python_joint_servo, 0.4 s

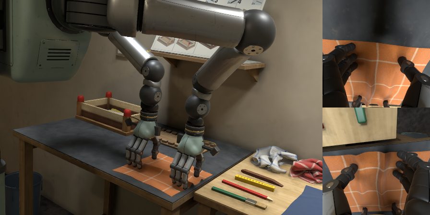R joints 88 43 -123 106 -58 -10 -36, 452 -244 18, -1 0 -100, -99 -11 1, 80, tips 0 -49 145, 23 50 147, 0 49 147, -23 43 146. L joints 86 -3 -120 87 -60 -2 7, 431 -57 17, -2 0 -100, 99 11 -2, 86, tips 0 56 144, 23 -49 146, 0 -48 147, -23 -48 147. Torso joints 793. Base. Camera -345 -850 480, 71 67 -24, 70 -71 9
right.servo_j([1.543, 0.746, -2.144, 1.848, -1.006, -0.167, -0.622])
right.gripper.move(0.080)
right.move_thumb(0.000, -0.049, 0.145)
right.move_index(0.023, 0.050, 0.147)
right.move_middle(0.000, 0.049, 0.147)
right.move_ring(-0.023, 0.043, 0.146)
left.servo_j([1.506, -0.055, -2.093, 1.526, -1.046, -0.027, 0.128])
left.gripper.move(0.086)
left.move_thumb(0.000, 0.056, 0.144)
left.move_index(0.023, -0.049, 0.146)
left.move_middle(0.000, -0.048, 0.147)
left.move_ring(-0.023, -0.048, 0.147)
torso.move(0.793)
base.move(0.000, 0.000, 0.000)

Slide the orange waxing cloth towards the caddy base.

right.servo_j([1.542, 0.745, -2.144, 1.845, -1.007, -0.164, -0.623])
right.gripper.move(0.048)
right.move_thumb(0.000, -0.033, 0.145)
right.move_index(0.023, 0.038, 0.147)
right.move_middle(0.000, 0.038, 0.147)
right.move_ring(-0.023, 0.034, 0.147)
left.servo_j([1.505, -0.055, -2.094, 1.524, -1.045, -0.027, 0.127])
left.gripper.move(0.067)
left.move_thumb(0.000, 0.040, 0.145)
left.move_index(0.023, -0.044, 0.146)
left.move_middle(0.000, -0.043, 0.147)
left.move_ring(-0.023, -0.043, 0.147)
